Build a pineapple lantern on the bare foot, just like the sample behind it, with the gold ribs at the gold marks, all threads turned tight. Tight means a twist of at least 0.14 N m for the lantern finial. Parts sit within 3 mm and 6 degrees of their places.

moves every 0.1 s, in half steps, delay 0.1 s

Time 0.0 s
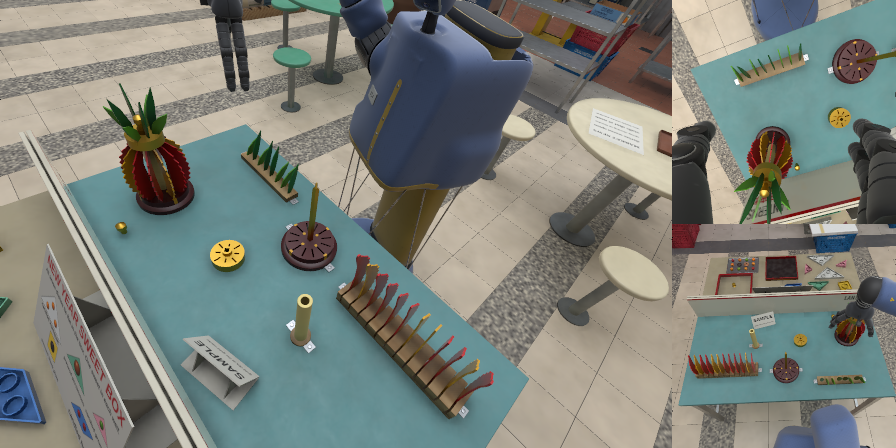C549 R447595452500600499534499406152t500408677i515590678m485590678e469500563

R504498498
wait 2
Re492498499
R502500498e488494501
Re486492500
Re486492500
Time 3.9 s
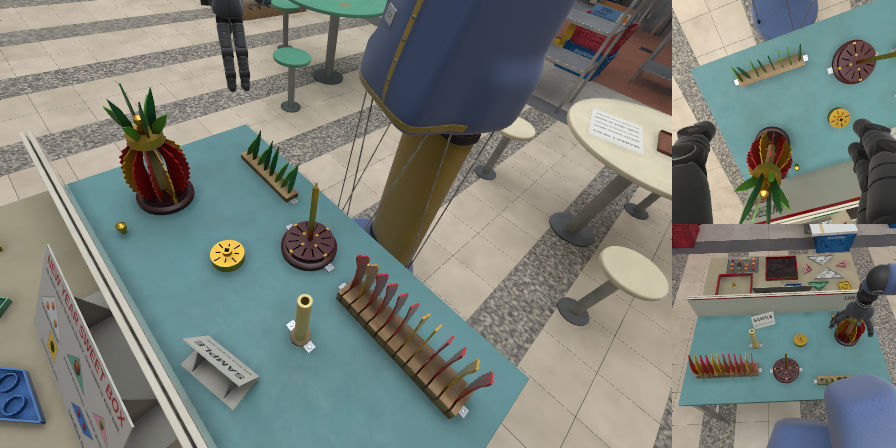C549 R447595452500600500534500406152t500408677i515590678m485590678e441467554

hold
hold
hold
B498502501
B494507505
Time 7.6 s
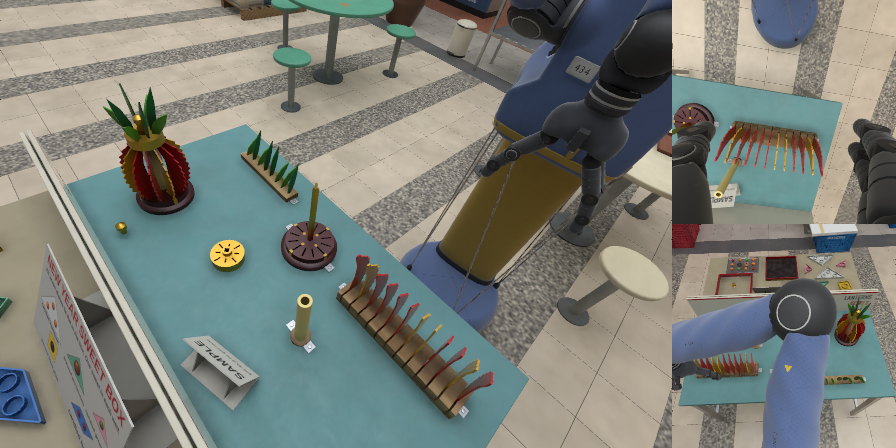C549 R603595360500600500574500433152t500408677i515590678m485590678e550466448

R424530477i500488500m500488500e469530507
R420532477498502500500t500510499i500489499m500489499e473528505
R418532477498504500500t500508499i500490499m500490499e473530505
R418530477t500507500i500489500m500489500e475530503
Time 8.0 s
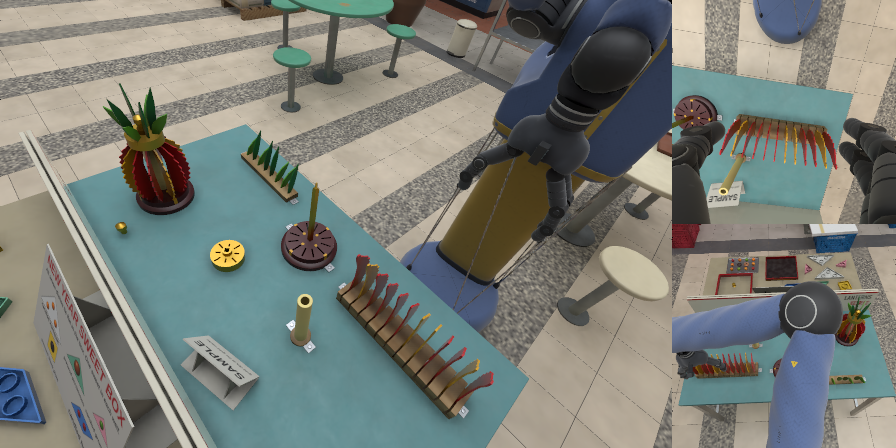C549 R585602356501600500573499432132t500421677i515576678m485576678e543473450

R416532477498504502500t500506500i500488500m500488500e476532499
R418532477t500506500i500487500m500487500e478532496
R418532477t500507500i500488500m500488500e479534494
R416532477498502500500t500508500i500488500m500488500e481534494
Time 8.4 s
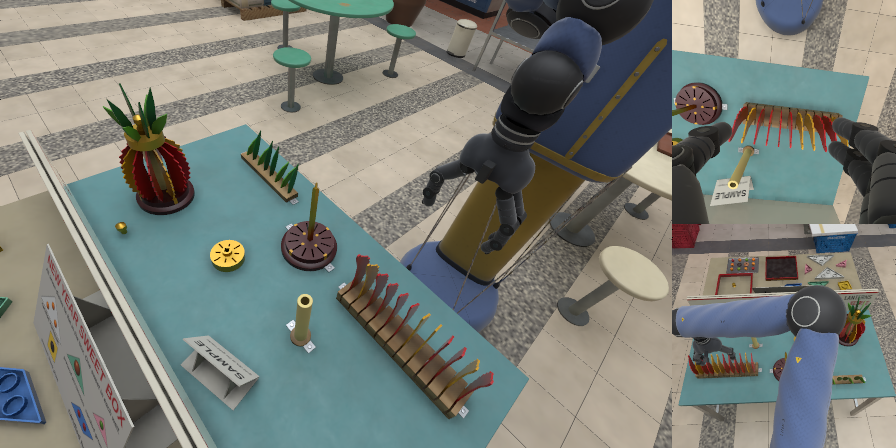C549 R569608351501600499571498430113t500429677i515564678m485564678e540478450

R416532477498504500500t500508500i500488500m500488500e468552494
R416532477t500509500i500488500m500488500e462566494
R416534477498504502500t500509500i500488500m500488500
R416532477t500510500i500488500m500488500e473560489
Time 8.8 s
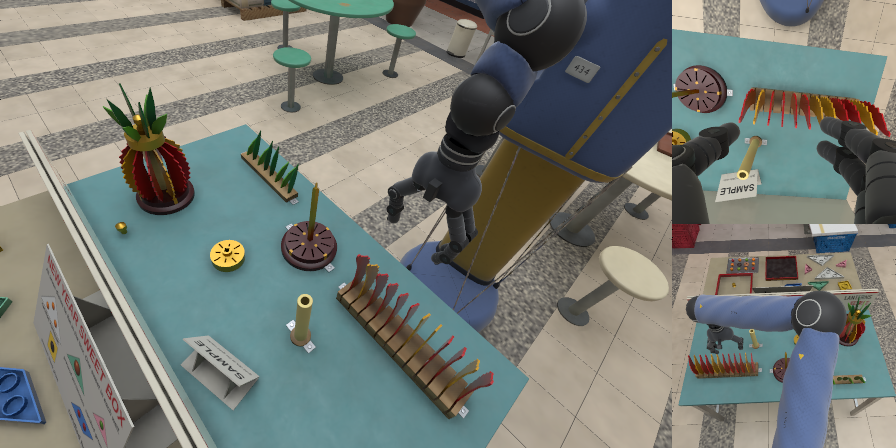C549 R547617346503600499570497428086t500440677i515548678m485548678e533490449

R418530475t500510500i500488500m500488500e471566487
R416532477500502502500t500510500i500489500m500489500e480558484
R416534477498504502500t500512500i500495500m500495500e490542479
R416532477498504502500t500512500i500496500m500496500e486554480
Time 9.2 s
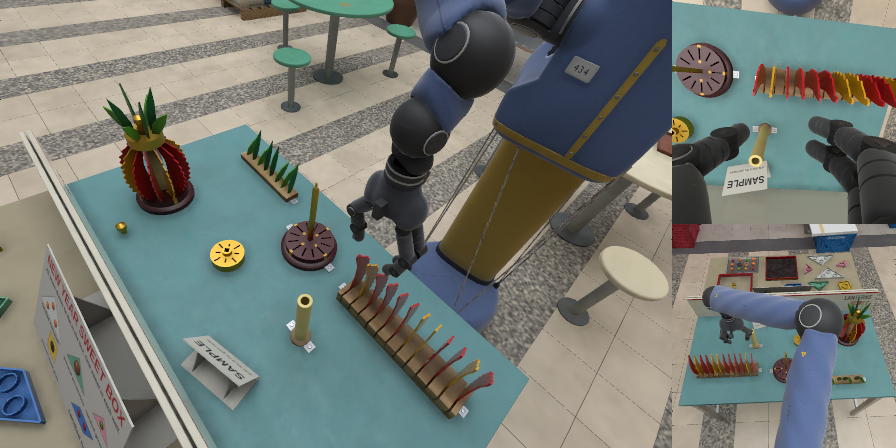C549 R528624341503600499568497427060t500451677i515534678m485534678e529501446

R416530477t500512500e484564478
R416534477500504502500t500501500i500497500m500497500
R422538477t500507498i500493498m500493498
R434542481498502502500t500502500i500499500m500499500
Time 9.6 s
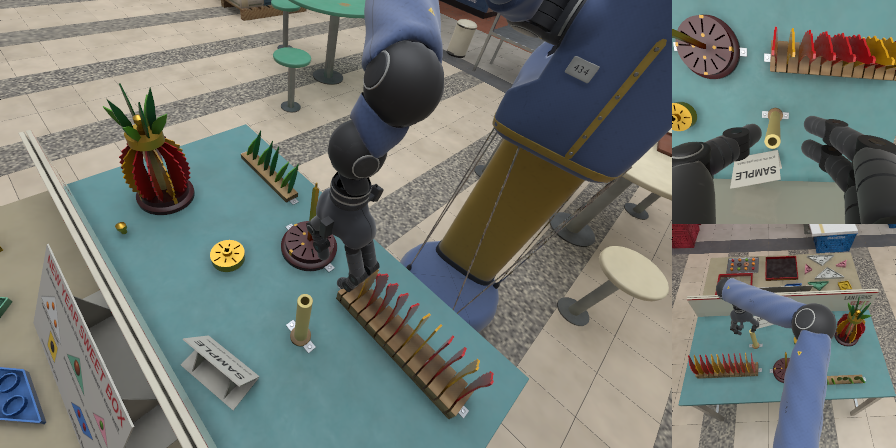C549 R512631336503600498567497426047t500462677i515532678m485532678e527510442

R455548487t500509498i500496499m500496499
R479548494t500501501i500503501m500503501e490562485
R494528495t500501501e491548493
R502510500t500499501e494530495
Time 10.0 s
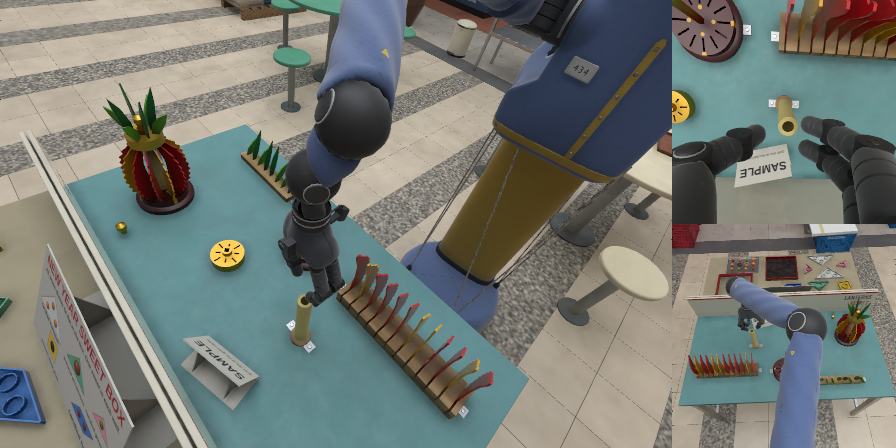C549 R501641333503600498566496425038t500468676i515528677m485528677e526520438

Re501512494
hold
hold
hold
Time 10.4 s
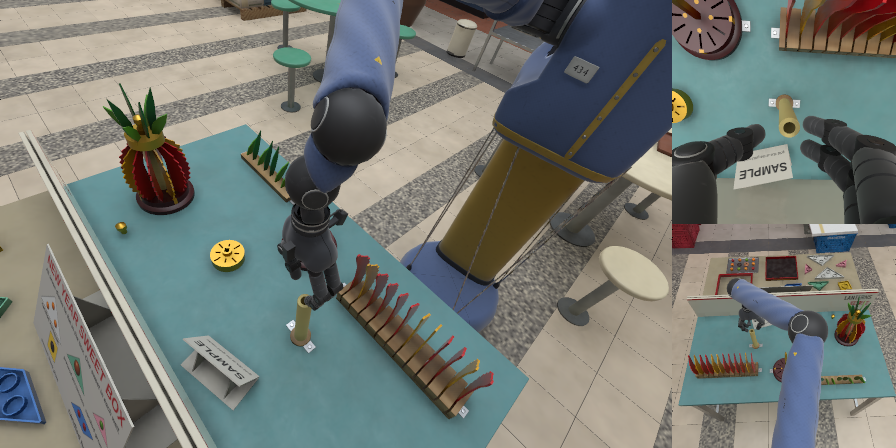C549 R501643333502600497566496425042t500467677i515531678m485531678e525522438

hold
hold
R506494501
hold
R506494501
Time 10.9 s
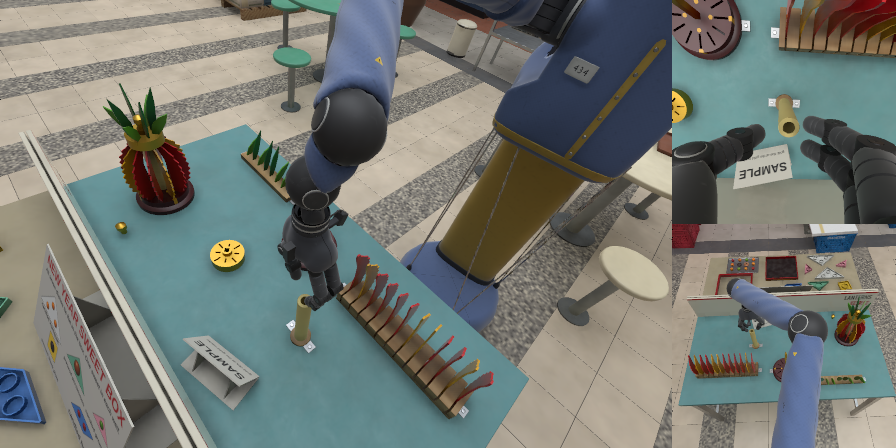C549 R501643333502600497566496425042t500467677i515531678m485531678e525522438

hold
hold
R502514496
R501532492
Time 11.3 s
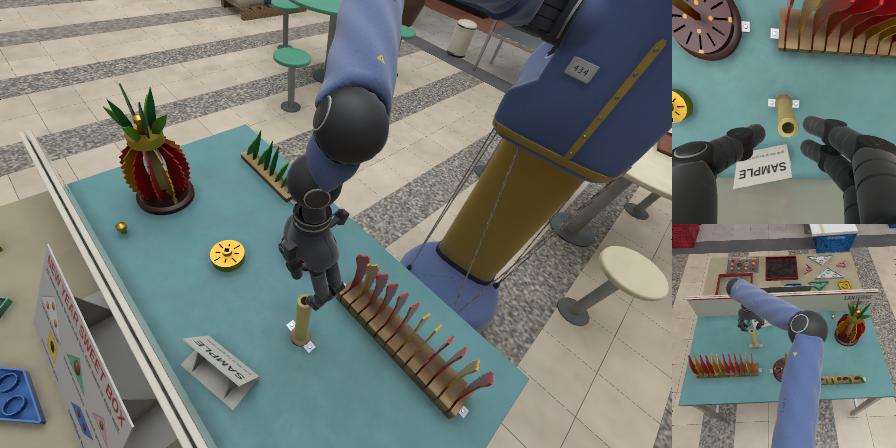C549 R501643333502600497566496425042t500467677i515531678m485531678e525522438

R501540490
R499536492
R502532498
R502526500
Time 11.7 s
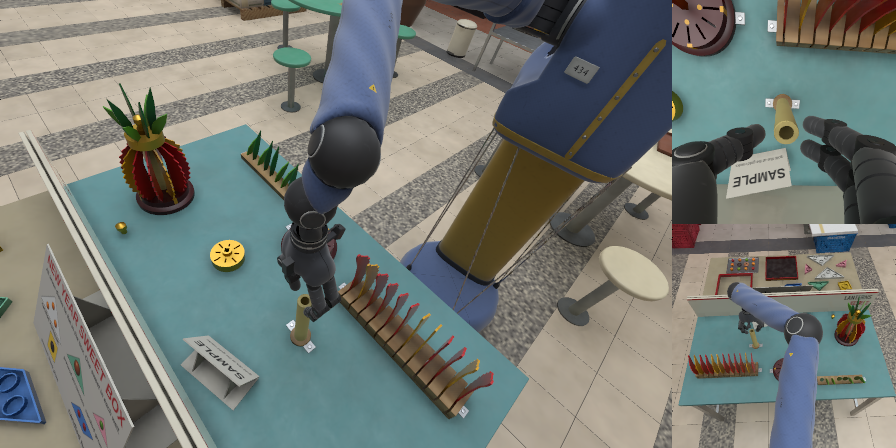C549 R501653331503600498566497425042t500467677i515531678m485531678e525529435

R502524500
R504524500
R504516500
hold
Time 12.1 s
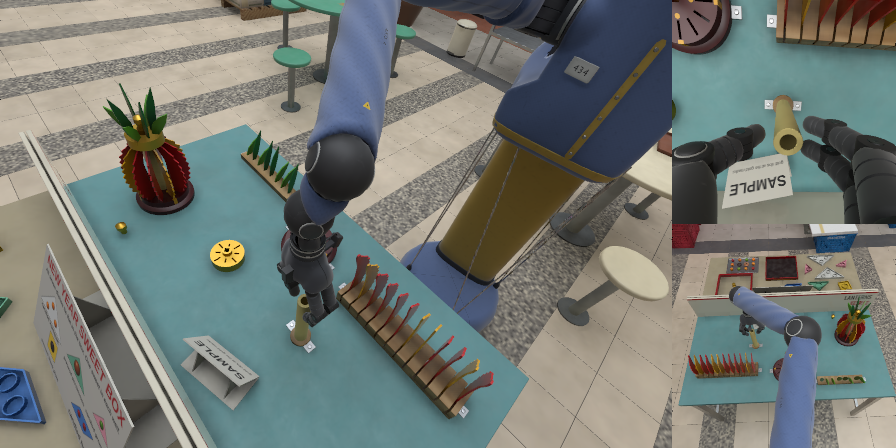C549 R501658331502600497566496425042t500467677i515531678m485531678e525532434

hold
hold
hold
Rt500504500i500496500m500496500
Rt500505500i500495500m500495500
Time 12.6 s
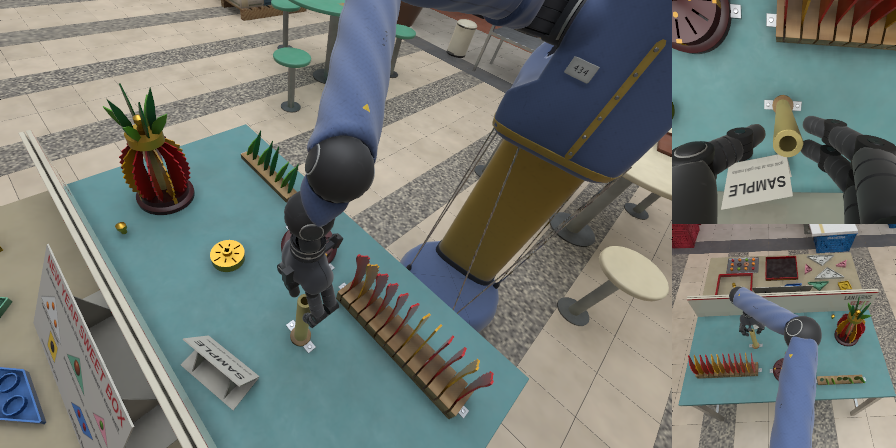C549 R501658331502600497566496425042t500467677i515531678m485531678e525532434

Rt500505500
Rt500505500i500495500m500495500
Rt500505500i500495500m500495500
Rt500505500i500495500m500495500
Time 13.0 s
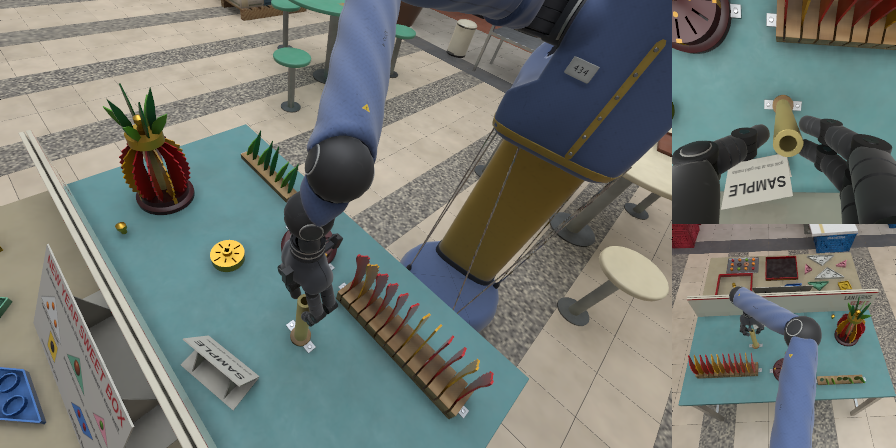C549 R501658331502600497566496425030t500473677i515525678m485525678e525532434

Rt500505500i500495500m500495500
Rt500501500i500495500m500499500
Rt500503499i500498499m500497499
Rt500511496i500493497m500492497
Rt500519492i500488495m500487495
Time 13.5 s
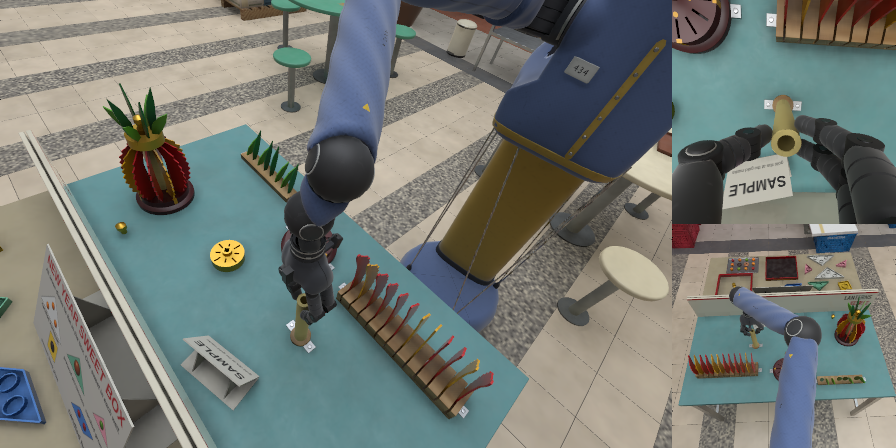C549 R501658331502600497566496425023t500476677i515521678m485522678e525532434

Rt500515494i500490496m500489496
R504492500t500514495i500490497
R504472500e507488491
R502452500
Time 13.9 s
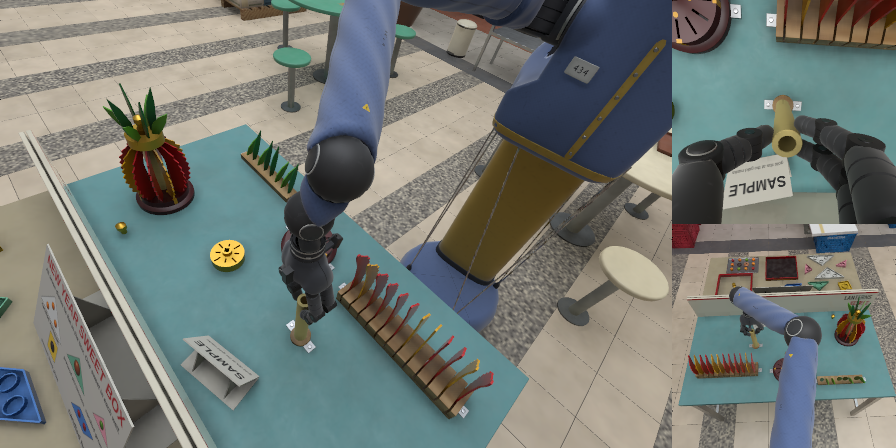C549 R501657331502600497566496425021t500478676i515521678m485522678e525532434

R502438500
R504432502i500489496m500488496
R502410502t500517494i500488496m500486496
R503394508t500518493i500486495m500485495e511446505
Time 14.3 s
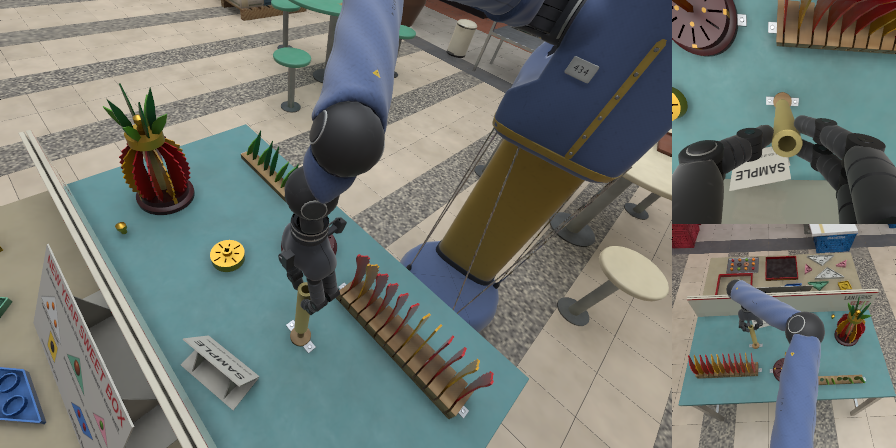C549 R501644331502600497566496425021t500478676i515521678m485522678e525525436

R503392528t500519492m500484494e503440527
R502400555i500485495e492442549
R500418572
R499432578
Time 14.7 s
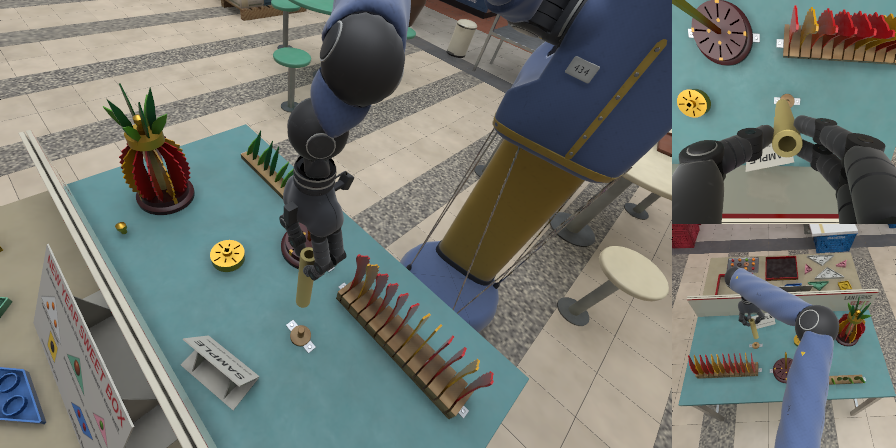C549 R500621341502600497566496425020t500478676i515520678m485522678e524508449

R499444580
R501448581
R501452579
R501454579e490476567
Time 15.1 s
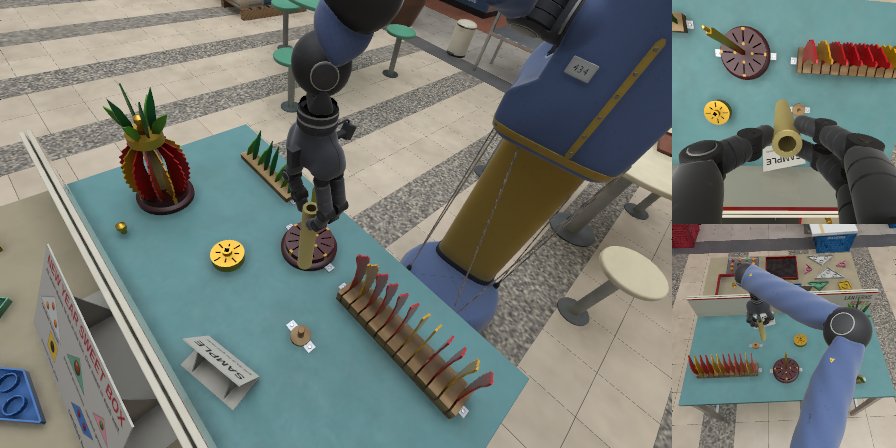C549 R500610358502600496566496425020t500478676i515520678m485521678e520502467

R501456581e492476570
R501454579
R499454578
R499456578e498482568
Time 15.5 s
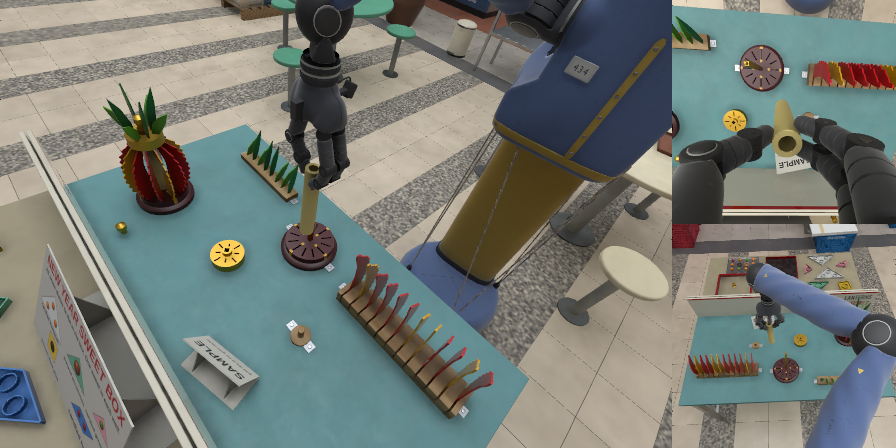C549 R499601375502600497566496425020t500478676i515520678m485521678e518496485

R501456579e511460566
R502454577e513460566
R502456569e507478559
R501466561e502492551
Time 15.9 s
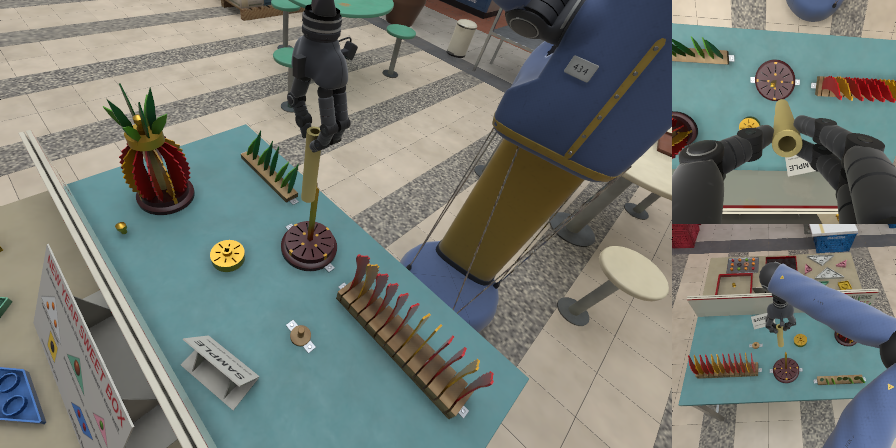C549 R499593390502600496566496425020t500478676i515520678m485521678e520490497

R500480536
hold
R504498498
hold
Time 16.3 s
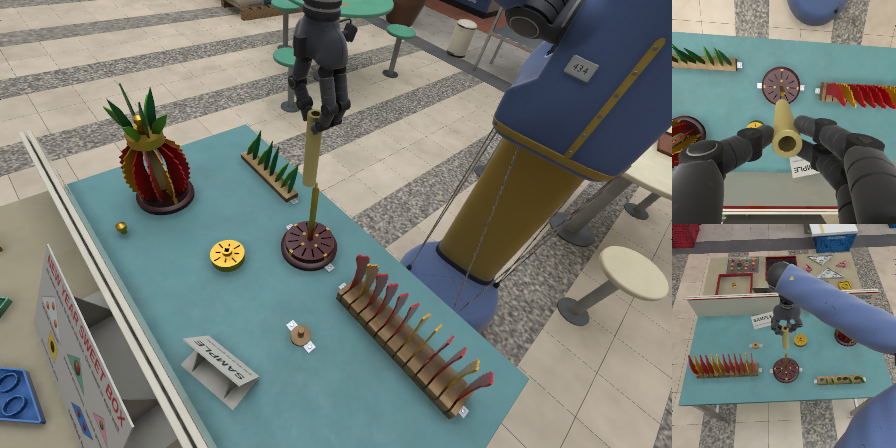C549 R498590396503600497566496425020t500478676i515520678m485521678e520488504

hold
hold
hold
hold
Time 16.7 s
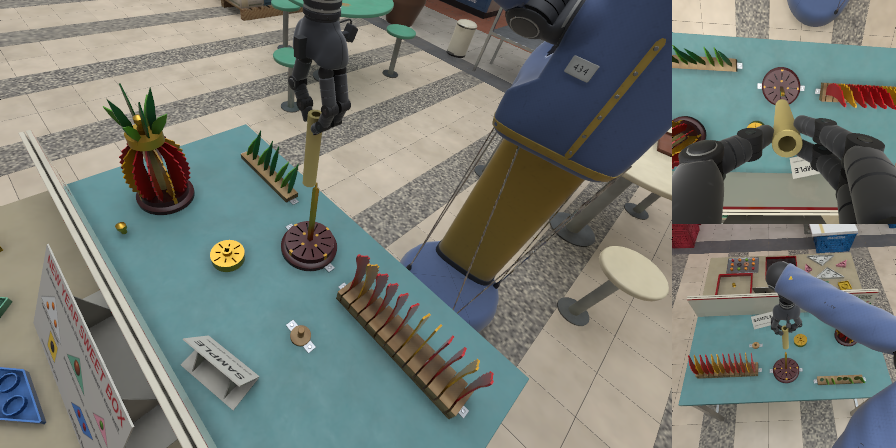C549 R499590396503600497566496425020t500478676i515520678m485521678e520488505

R517498512
R530500523
R527506525498500500500
R518514516
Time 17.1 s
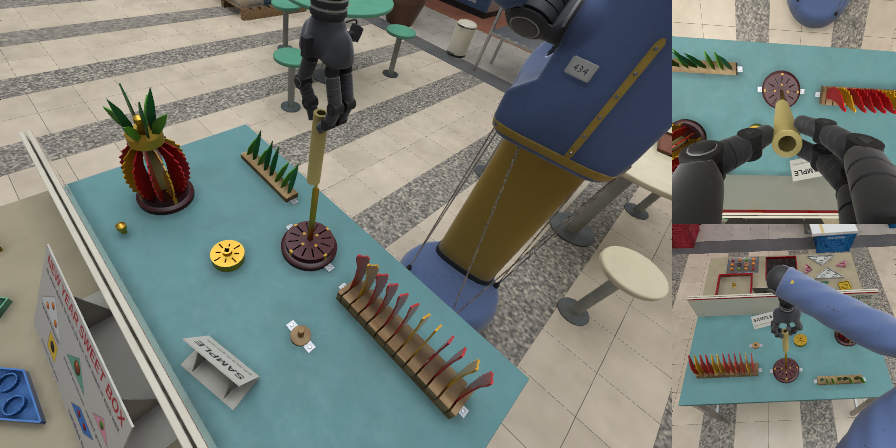C549 R502591400502600497566496425020t500478676i515520678m485521678e520489509

R511520507
R506524499500500500500
R504524498
R504524500e494512499
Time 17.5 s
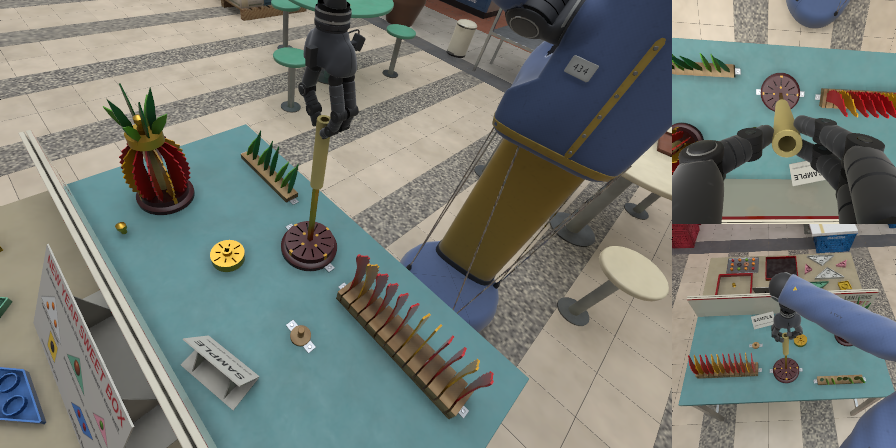C549 R503597400503600497566496425020t500478676i515520678m485521678e518492510

R504528500
R504536500
R504554500
R504570500e483540494
